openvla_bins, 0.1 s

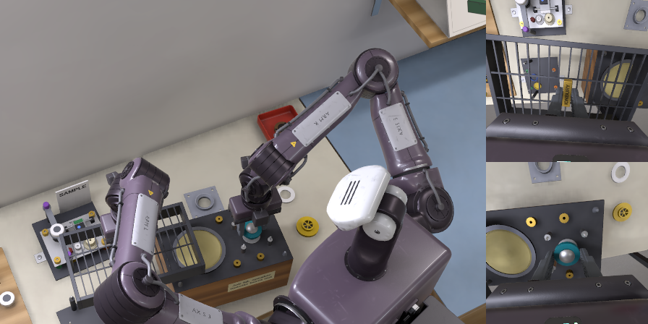R 21 151 1884, -6 57 82, 94 -24 24, 46. L -242 182 1761, -6 58 81, 94 -24 24, 14. Base. Camera 1802, 7 -57 -82

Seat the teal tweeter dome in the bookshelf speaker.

129 125 124 128 128 128 101 128 128 128 128 128 128 0 128 128 128
